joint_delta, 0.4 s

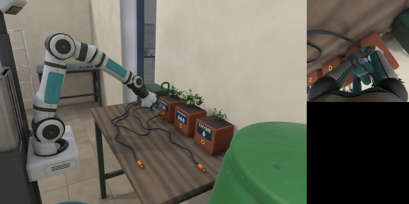R joints -9 9 116 -18 18 24, 656 71 869, 61 0 -79, 79 0 61, 23, tips 0 31 89, 14 -5 146, -8 -14 107, 2 -10 124, -14 -4 147. Torso joints 460. Base. Camera 95 -908 1338, 45 83 -34, 88 -47 2

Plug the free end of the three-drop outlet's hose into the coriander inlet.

R575454511535549469509t500497511i500500500m495497486r511493482l500500500 B500500500
